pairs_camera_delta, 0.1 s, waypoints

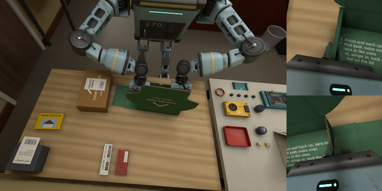R -29 32 877, -9 84 53, -99 -11 1, 2. L 211 36 879, -1 90 45, -99 -8 15, 17. Base. Camera 805, 5 -47 -88

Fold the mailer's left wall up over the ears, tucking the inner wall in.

R: position x=-2 y=+5 z=+8 rotation rx=-0.6 ry=+0.4 rz=+0.0 grip=-2 | L: position x=-2 y=+6 z=+8 rotation rx=-0.5 ry=-0.8 rz=+0.4 grip=-4 | base forward=+0 left=+0 turn_left=+0.0
